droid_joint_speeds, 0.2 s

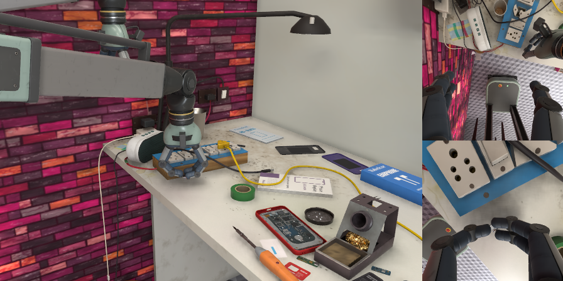R joints -15 78 270 0 -75 53, 715 14 20, 6 2 -100, 79 -61 3, 2, tips 0 -11 129, 12 6 130, -12 11 131. L joints 0 98 170 0 -98 90, 635 174 239, 0 0 -100, 0 -100 0, 126, tips 0 75 145, 12 -74 147, -12 -74 147. Torso joints 646. Camera 148 -692 440, 64 69 -34, 73 -68 1

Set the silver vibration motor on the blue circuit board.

[0.03, 0.03, -0.008, 0.00, -0.03, -0.03, 1.00, 0.000, 0.000, 0.000, 0.000, -0.007, -0.004, 0.000, -0.005, -0.002, 0.00, 0.00, 0.000, 0.00, 0.00, 0.00, 0.00, 0.000, 0.000, 0.000, 0.000, 0.000, 0.000, 0.000, 0.000, 0.000, 0.000]
